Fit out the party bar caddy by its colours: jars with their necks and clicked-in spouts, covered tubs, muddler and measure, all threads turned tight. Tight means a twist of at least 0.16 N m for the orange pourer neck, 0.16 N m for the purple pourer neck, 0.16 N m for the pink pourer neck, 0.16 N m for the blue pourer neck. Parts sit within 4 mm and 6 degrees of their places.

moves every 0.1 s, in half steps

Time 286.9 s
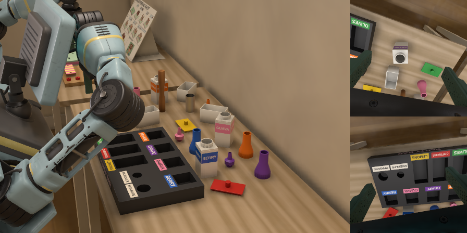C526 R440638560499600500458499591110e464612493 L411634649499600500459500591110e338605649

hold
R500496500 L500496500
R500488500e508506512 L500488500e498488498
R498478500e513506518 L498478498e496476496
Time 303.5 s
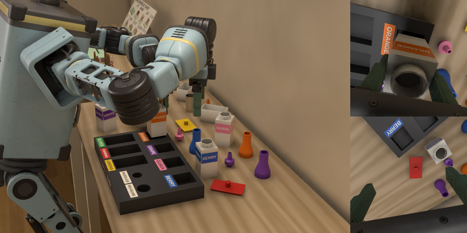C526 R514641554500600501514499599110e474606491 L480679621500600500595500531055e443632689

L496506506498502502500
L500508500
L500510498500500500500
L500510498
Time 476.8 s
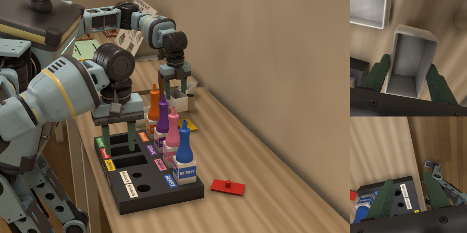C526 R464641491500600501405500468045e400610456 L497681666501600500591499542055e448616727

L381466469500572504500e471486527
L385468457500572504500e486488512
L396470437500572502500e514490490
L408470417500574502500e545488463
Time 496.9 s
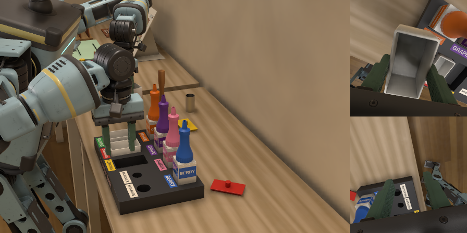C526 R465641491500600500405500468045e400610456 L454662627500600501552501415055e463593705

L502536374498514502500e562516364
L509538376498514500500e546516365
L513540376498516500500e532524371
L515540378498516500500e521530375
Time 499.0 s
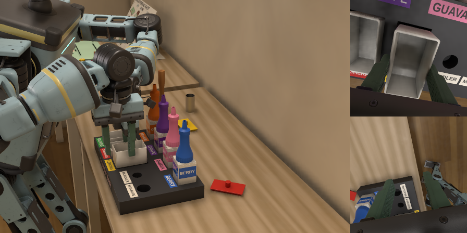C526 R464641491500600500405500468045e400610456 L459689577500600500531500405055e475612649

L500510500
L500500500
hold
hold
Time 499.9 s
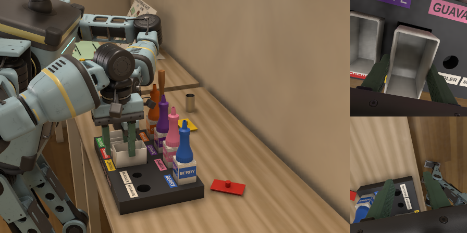C526 R465641491500600500405500468045e400610456 L459689577500600500531500405055e475612649

L500490500
L500494502500500498500
hold
L500504502
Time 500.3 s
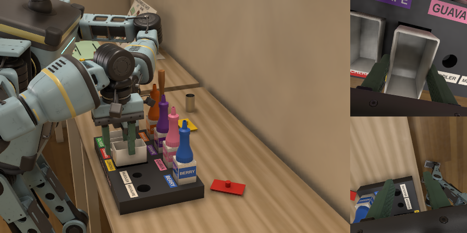C526 R464641491500600500405500468045e400610456 L459688577501600500531500405055e475611649

L502510502
L502512500
L500510500
L498510500
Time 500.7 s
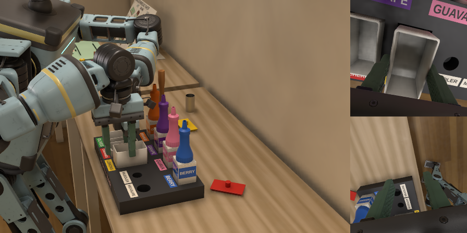C526 R465641491500600500405500468045e400610456 L460690577501600500531500405055e475612649

L498508500
hold
hold
L500514500
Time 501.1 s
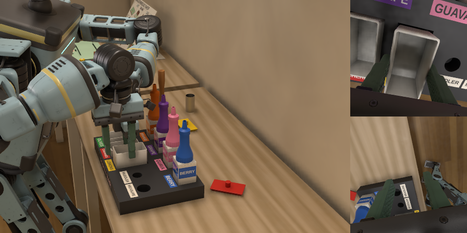C526 R464641491500600500405500468045e400610456 L459691577501600500531500405055e475613649

L500528500
L500534500
L500530500
L500518500
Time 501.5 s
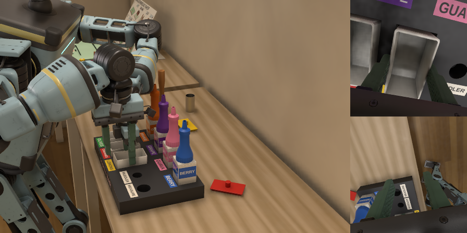C526 R465641491500600500405500468045e400610456 L459697577501600500531500405055e474617648

L500506500500500498510
hold
hold
hold
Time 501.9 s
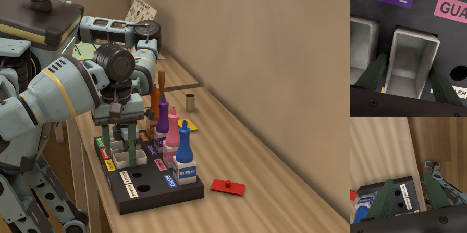C526 R465641491500600500405500468045e400610456 L459698577502600500531500405065e474617648

hold
hold
L500480500
L500456502
L498424512e505448518
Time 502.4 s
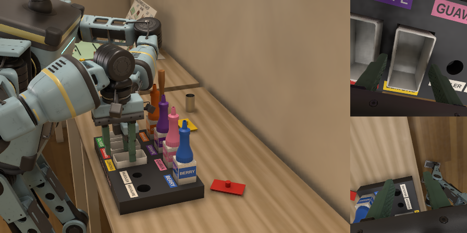C526 R465641491500600500405500468045e400610456 L459692578502600500531500405065e475615649

L491404530500498502475e505436536
L484410558500496502500e506440562
L476434589500494502500e502452584
L471464609500494502500
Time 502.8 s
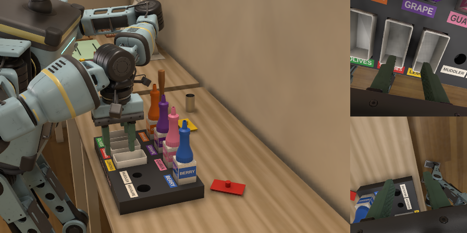C526 R464641491500600501405500468045e400610456 L455674593501600500534500406040e476602662

L469486619502494500500
L469500623502494500500
L475502623502494502500
L491504624500494502500e462496629
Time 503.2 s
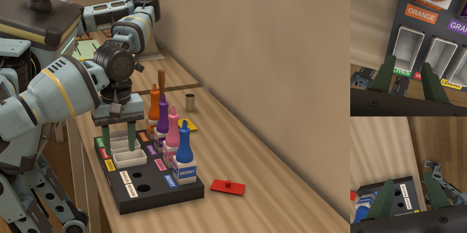C526 R464641491500600501405500468045e400610456 L450673619501600500538500408040e472600687

L513508624500494502500e446498636
L541514615502494500500
L567518600502494500500
L588524580502494502500
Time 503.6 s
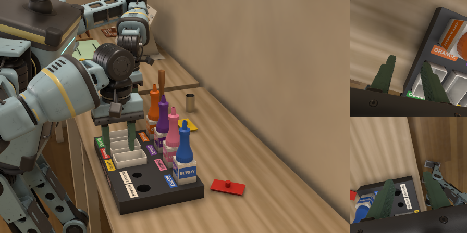C526 R464640491500600500405500468045e400610456 L460677642500600500542500409040e459601714

L604526563502494502500
L611524549502494500500e487510518
L615524543500494500500e498506502
L617526541500494500500e508510492
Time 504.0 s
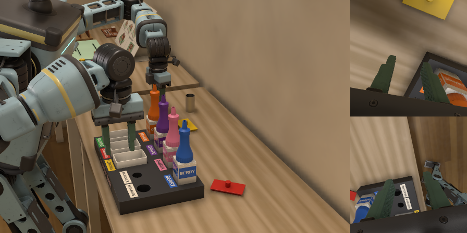C526 R464640491500600500405500468045e400610456 L485682653499600500547500411040e455604720

L615530539500494498500e516516484
L603546533502494498500e523526475
L589556528502494500500e525530471
L556556516500496500500e519530475
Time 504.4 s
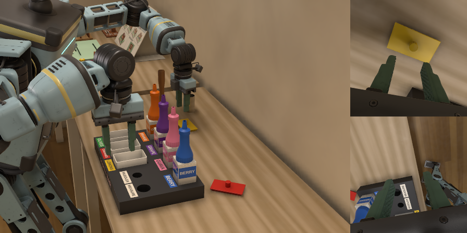C526 R465641491500600500405500468045e400610456 L506692660499600501550501414040e459609715

L524546507500498498500
L506526500
L500510498
hold
hold
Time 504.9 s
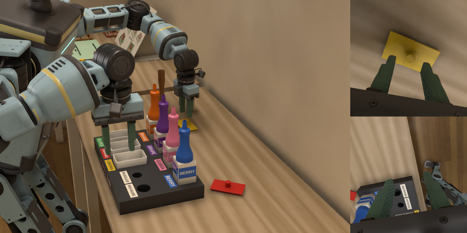C526 R464641491500600500405500468045e400610456 L507697660500600500551501414040e460613714

L500512496
L502524494
L502534494
L502538496
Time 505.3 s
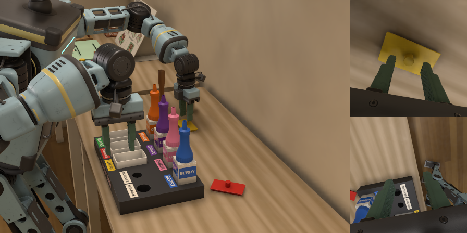C526 R464641491500600500405500468045e400610456 L507702659500600500551501414040e461615712

L500534498498500498500
L500526500
L500512500500500500500
hold
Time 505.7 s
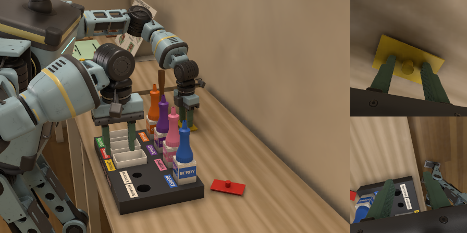C526 R464641491500600500405500468045e400610456 L507707659500600500551500414040e462618711

hold
L500500500500500500472
hold
hold
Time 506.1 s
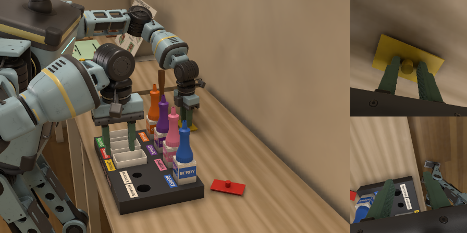C526 R464641491500600500405500468045e400610456 L507707659500600500551500414020e462618711

hold
hold
hold
L500500500500500500495
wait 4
L500480500
L500454500500498500500e496472508
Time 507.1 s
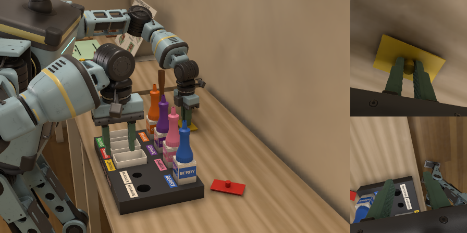C526 R465641491500600500405500468045e400610456 L507706659500600500551500414016e462618711

L500420498500494500500e492454514
L496396494500488500500e490448514
L490384484500478500500e490446510
L483382472500468500500e492444504
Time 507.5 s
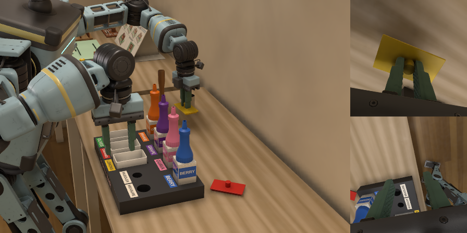C526 R464640491500600500405500468045e400610456 L506685658501600500559500419016e459607714

L475388455500466500500e500446492
L468394441498466500500e504448484
L462400433498466502500e507446474
L460404431500464502500
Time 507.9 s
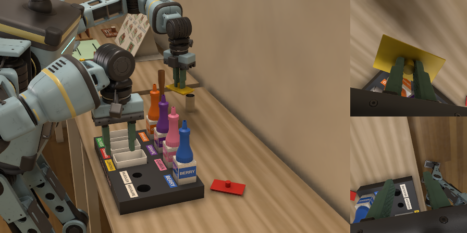C526 R464641491500600500405500468045e400610456 L500661646501600499578499437016e460595711

L458408427500464500500
L456414421500466500500
L450428413498466500500e512446442
L445446405498464500500e512446432
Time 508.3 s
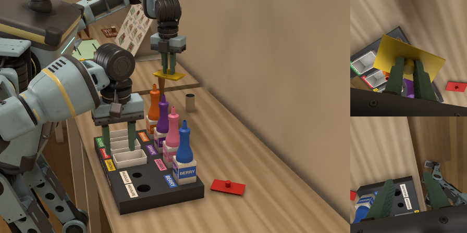C526 R465641491500600500405500468045e400610456 L490643629501600500592499460016e462583701

L441470400500464502500e518460419
L441490394498466500500e518468413
L439510392498466500500e517478407
L439514392498464500500e513478402
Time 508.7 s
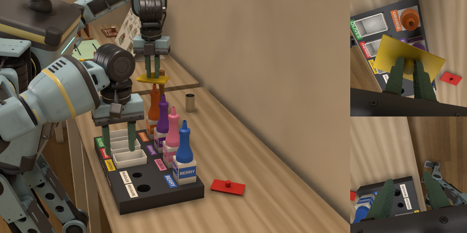C526 R465641491500600500405500468045e400610456 L477640606501600500599499485016e466576682

L439532396498464500500e511490398
L443546402498466500500e507502398
L449564411498466500500e503512400
L458582423498464500500e503522408
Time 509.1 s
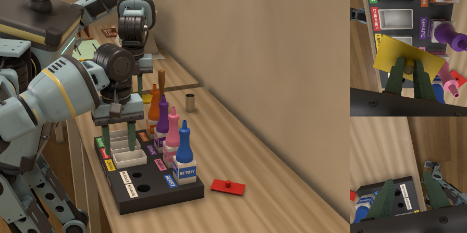C526 R464641491500600500405500468045e400610456 L464650585500600500599500512016e468575659

L470600447498464500500e508540426
L483616470498466500500e510550444
L496618488498466500500e509548458
L500614498498470500500
